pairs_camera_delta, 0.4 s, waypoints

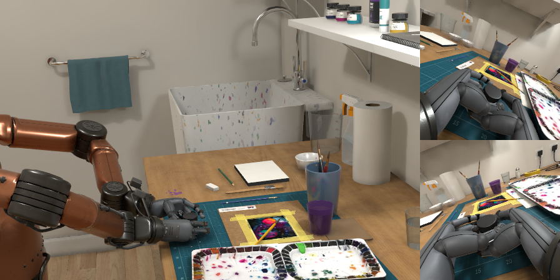R -45 216 1527, 34 10 93, 94 6 -35, 55, tips 12 5 103, 19 72 105, 6 73 105, -9 36 51. L -42 198 1507, 68 44 -59, -72 23 -66, 29, tips 10 -11 104, 14 -66 105, 5 -39 53, -8 -35 49. Camera 656, -6 -96 -28

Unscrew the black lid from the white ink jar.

R: position x=-2 y=+1 z=-14 rotation rx=+0.3 ry=+2.5 rz=-0.5 grip=+10 thumb thumb_x=+0 thumb_y=-8 thumb_z=+0 index index_x=+0 index_y=+2 index_z=+0 middle middle_x=+0 middle_y=+2 middle_z=+0 ring ring_x=+0 ring_y=-2 ring_z=+4 | L: position x=-7 y=-2 z=+3 rotation rx=+0.2 ry=-0.1 rz=-0.3 grip=+21 thumb thumb_x=+5 thumb_y=+17 thumb_z=+0 index index_x=-1 index_y=-8 index_z=+0 middle middle_x=+0 middle_y=+2 middle_z=+10 ring ring_x=+0 ring_y=+1 ring_z=+6
